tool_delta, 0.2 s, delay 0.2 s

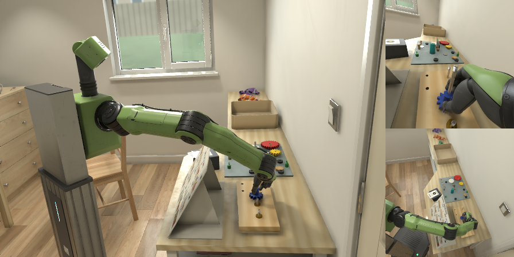R 212 664 1151, -29 92 27, 61 -4 79, 29, tips 15 25 124, 24 69 126, 6 69 125, -10 40 64. Base. Camera 737, -2 32 95, 100 6 0

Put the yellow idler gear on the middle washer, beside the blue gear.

R513501468507501484501t500500500i500500500m500501500r500500502 B500500500
